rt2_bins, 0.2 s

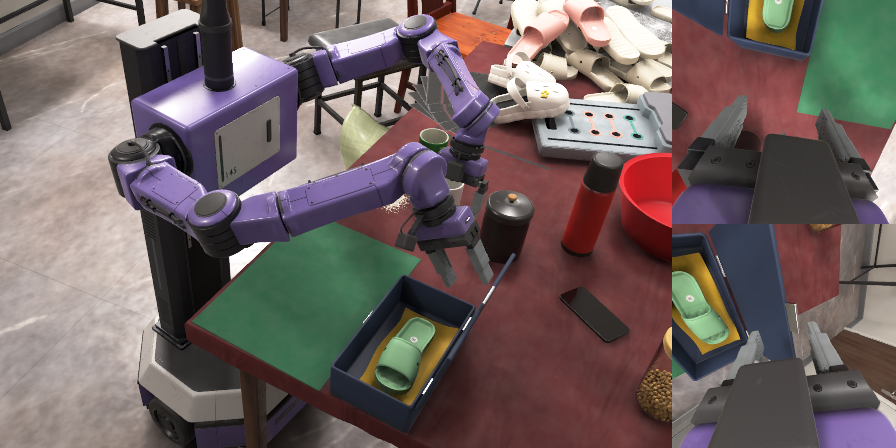R 706 -75 297, 55 8 -83, 82 10 56, 61. L 545 160 210, 5 -30 -95, -99 -13 -1, 94. Base. Camera 1013 -896 1114, -44 62 -65, 79 61 4

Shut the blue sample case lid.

0 128 128 128 128 128 128 90 128 129 128 128 128 128 0 128 128 128
